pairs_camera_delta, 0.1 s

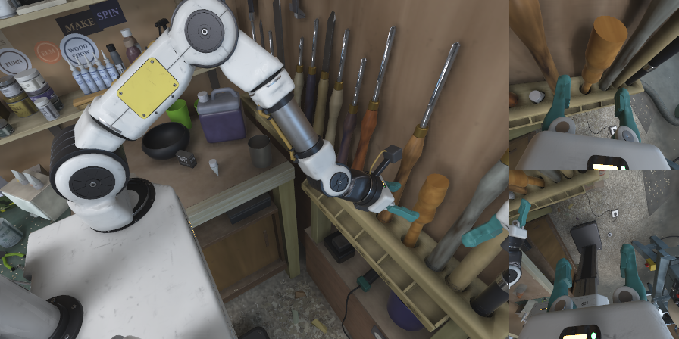R 274 103 292, 14 70 70, 45 58 -68, 72. L 309 65 585, 89 27 36, 8 69 -72, 64. Camera 748, -15 -70 -70

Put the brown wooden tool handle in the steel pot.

R: position x=+0 y=+0 z=+0 | L: position x=+23 y=-4 z=-1 rotation rx=+0.0 ry=-0.1 rz=+0.1
